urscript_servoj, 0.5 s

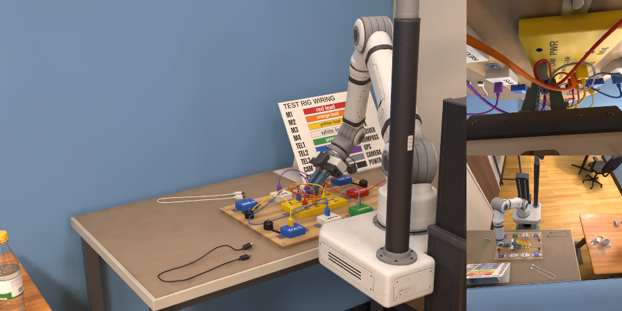R joints 20 41 116 51 60 -156, 484 4 882, -6 74 -67, -100 -8 0, 14. Torso joints 514. Base. Camera -1082 1056 1576, 85 -43 -29, -46 -89 -3
servoj([0.3514, 0.7197, 2.0328, 0.8900, 1.0448, -2.7273])
rq_move(223)
set_torso([0.514])
set_base([0.000, 0.000, 0.0000])

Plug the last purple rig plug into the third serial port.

servoj([0.3500, 0.7598, 2.0185, 0.9001, 1.0259, -2.7488])
rq_move(255)
set_base([0.000, 0.000, 0.0004])
